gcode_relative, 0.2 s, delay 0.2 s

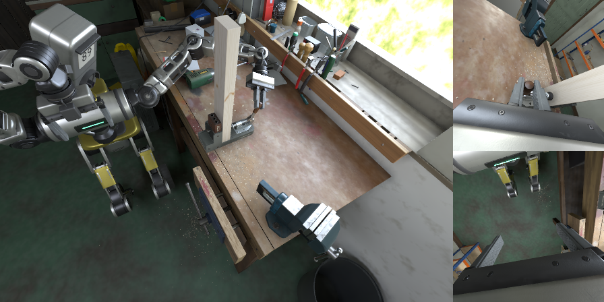R 279 22 1151, 0 0 -100, 0 100 0, 110. L 312 609 1025, 75 -43 -50, -24 -88 40, 18. Camera 802 163 1632, -48 30 -83, 47 88 5

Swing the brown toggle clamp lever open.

T2 G91 G1 X0.3 Y11.3 Z-10.1 A-10.8 B5.2 C7.5 S0.0
